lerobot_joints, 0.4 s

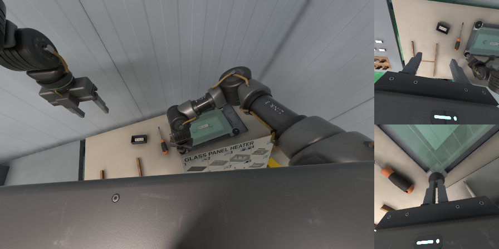R joints 75 -6 -117 99 -67 -18 28, 348 8 919, 0 0 -100, -22 -97 0, 7. L joints 132 47 -119 136 -72 22 4, 389 304 1248, 0 0 -100, 16 -99 0, 70. Torso joints 923. Base. Camera 116 -4 1601, 49 -3 -87, -6 -100 0
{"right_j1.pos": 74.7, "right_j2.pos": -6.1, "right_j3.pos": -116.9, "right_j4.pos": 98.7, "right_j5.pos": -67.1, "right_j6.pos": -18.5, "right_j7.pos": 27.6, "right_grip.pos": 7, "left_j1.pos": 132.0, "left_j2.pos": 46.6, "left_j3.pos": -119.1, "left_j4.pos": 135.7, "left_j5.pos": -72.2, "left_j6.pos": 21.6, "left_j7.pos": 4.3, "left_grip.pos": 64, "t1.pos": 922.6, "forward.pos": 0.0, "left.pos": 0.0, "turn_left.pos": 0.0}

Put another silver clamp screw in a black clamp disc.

{"right_j1.pos": 73.5, "right_j2.pos": -6.2, "right_j3.pos": -117.7, "right_j4.pos": 96.9, "right_j5.pos": -66.1, "right_j6.pos": -19.1, "right_j7.pos": 26.0, "right_grip.pos": 0, "left_j1.pos": 131.9, "left_j2.pos": 46.6, "left_j3.pos": -119.1, "left_j4.pos": 135.7, "left_j5.pos": -72.2, "left_j6.pos": 21.6, "left_j7.pos": 4.3, "left_grip.pos": 64, "t1.pos": 922.6, "forward.pos": -0.2, "left.pos": 0.0, "turn_left.pos": 0.0}
